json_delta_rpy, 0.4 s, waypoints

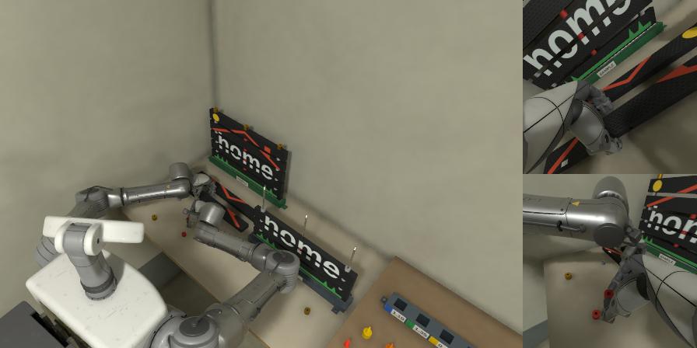R 555 242 85, -27 42 -87, 84 55 1, 6, tips 17 35 122, 18 66 124, 7 48 72, -11 45 64. L 738 317 25, -1 0 -100, -99 13 0, 59, tips 12 -13 134, 25 -89 136, 7 -88 135, -11 -89 131. Base. Camera -131 -519 1270, 62 39 -68, 56 -83 4

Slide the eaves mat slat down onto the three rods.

{"right": {"position": {"x": 20.2, "y": -70.5, "z": 71.3}, "rotation": {"roll": -0.1, "pitch": 0.2, "yaw": 5.3}, "grip": 0.00, "thumb": {"thumb_x": 0.0, "thumb_y": 4.0, "thumb_z": -1.0}, "index": {"index_x": 1.1, "index_y": -5.1, "index_z": -2.1}, "middle": {"middle_x": 0.0, "middle_y": 0.0, "middle_z": -1.4}, "ring": {"ring_x": 0.0, "ring_y": -0.1, "ring_z": -1.4}}, "left": {"position": {"x": -0.8, "y": 0.2, "z": -6.2}, "rotation": {"roll": 0.0, "pitch": -0.1, "yaw": 0.0}, "grip": 0.44, "thumb": {"thumb_x": 1.3, "thumb_y": -6.7, "thumb_z": 0.0}, "index": {"index_x": 0.0, "index_y": 7.6, "index_z": 0.0}, "middle": {"middle_x": 0.0, "middle_y": 8.0, "middle_z": 0.0}, "ring": {"ring_x": 0.0, "ring_y": 8.0, "ring_z": 0.0}}, "base": {"forward": 0.0, "left": 0.1, "turn_left": 0.0}}
